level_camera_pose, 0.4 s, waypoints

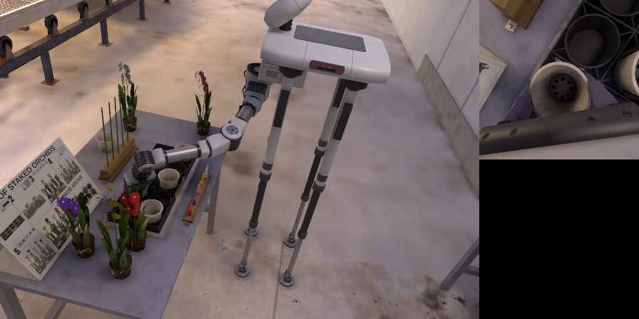R -289 1043 1108, -24 91 35, 83 0 56, 79. Base. Camera 1107, 8 61 79, 99 -13 0
R428761527476591535583500556079 B500500500

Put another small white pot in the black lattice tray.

R428761527476591535583500556096
